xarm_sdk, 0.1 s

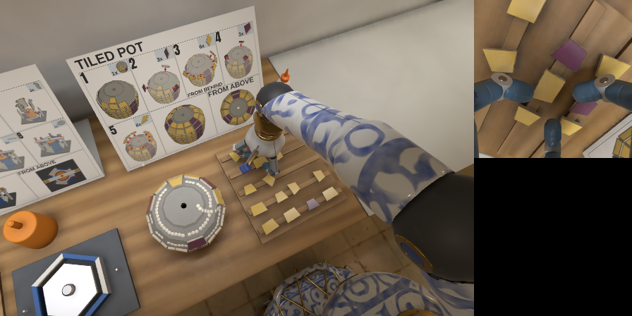R 583 84 38, 0 -1 -100, 100 3 0, 41, tips 0 -28 133, 25 15 132, -25 14 133. Base. Camera 355 304 713, 34 -22 -91, -44 -90 5
arm.set_servo_cartesian([583.4, 84.5, 38.4, 179.8, 0.8, 91.6])
arm.set_gripper_position(247)
arm.move_thumb(0.0, -28.5, 132.6)
arm.move_index(24.9, 14.7, 132.5)
arm.move_middle(-24.8, 14.0, 132.8)
base.move(0.0, 0.0, 0.0)

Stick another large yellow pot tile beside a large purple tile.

arm.set_servo_cartesian([583.1, 83.5, 22.1, 179.9, 0.9, 91.2])
arm.move_index(25.5, 15.1, 133.0)
arm.move_middle(-24.8, 14.1, 132.7)
base.move(0.0, -0.1, 0.0)
